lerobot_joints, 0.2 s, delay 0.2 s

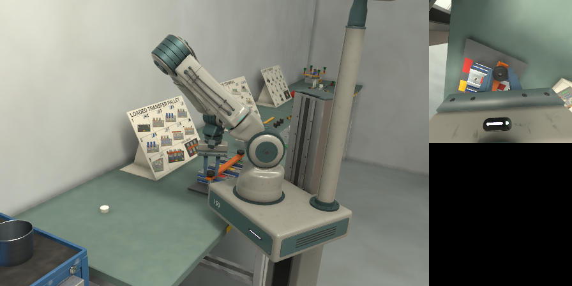R joints 32 48 -71 144 74 47 139, 51 -299 91, 0 0 -100, 86 -52 0, 31. Torso joints 602. Base. Camera 807 856 691, -52 -79 -33, -84 53 7
{"j1.pos": 31.8, "j2.pos": 47.9, "j3.pos": -70.6, "j4.pos": 143.9, "j5.pos": 74.1, "j6.pos": 46.7, "j7.pos": 139.5, "grip.pos": 28, "t1.pos": 601.5, "forward.pos": 0.0, "left.pos": 0.0, "turn_left.pos": 0.0}

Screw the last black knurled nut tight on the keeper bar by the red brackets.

{"j1.pos": 31.8, "j2.pos": 48.0, "j3.pos": -70.7, "j4.pos": 143.9, "j5.pos": 74.2, "j6.pos": 46.9, "j7.pos": 140.8, "grip.pos": 43, "t1.pos": 601.5, "forward.pos": 0.1, "left.pos": -0.1, "turn_left.pos": 0.0}
